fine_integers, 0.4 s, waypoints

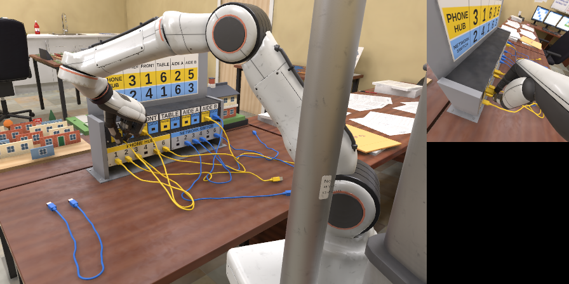R 612 394 147, 30 13 -94, 39 -92 0, 0, tips 18 59 175, 23 79 179, 9 64 89, -15 60 80, -31 59 72. Base. Camera -388 389 508, 90 -26 -36, -27 -96 2
61198,39386,14714,-29728,-6018,-5057,0,1786,5918,17542,2271,7912,17888,890,6411,8889,-1456,6048,7991,-3108,5920,7247,0,0,0

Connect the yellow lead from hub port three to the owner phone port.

61387,39483,15669,-29609,-6222,-5218,2474,2185,3233,17665,2076,10014,17767,894,6234,9925,-1454,5844,8875,-3003,5658,8034,58,42,-1
